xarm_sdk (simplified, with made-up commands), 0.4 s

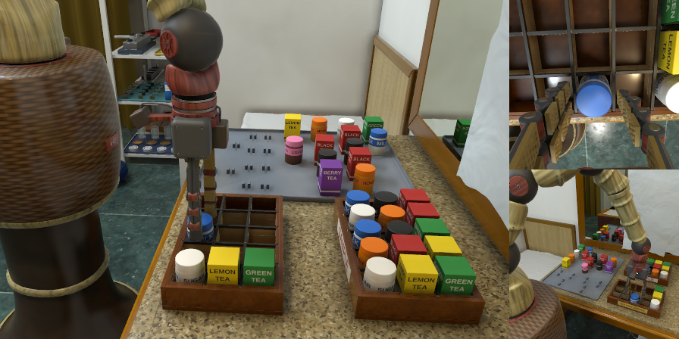R 488 -299 75, 0 1 -100, 10 -100 -1, 55. Base. Camera 658 -889 459, -12 89 -44, 99 15 2
arm.set_servo_cartesian([487.5, -299.5, 74.9, -179.6, 0.2, 5.6])
arm.set_gripper_position(351)
base.move(0.0, 0.0, 0.0)

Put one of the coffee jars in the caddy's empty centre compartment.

arm.set_servo_cartesian([490.4, -294.1, 104.3, -179.6, 0.1, 5.6])
base.move(-0.1, 0.1, 0.0)
